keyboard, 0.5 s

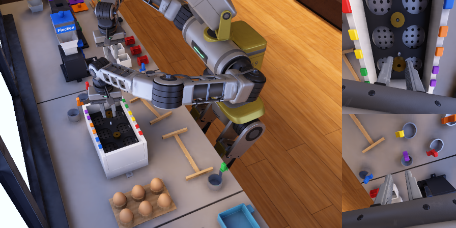R -243 848 1164, -2 100 6, -94 0 -33, 26. L -231 921 909, 1 100 0, -99 1 -16, 25. Base. Camera 1070, 0 71 70, 100 0 0

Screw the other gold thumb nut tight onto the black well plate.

L> f12 s1 x25
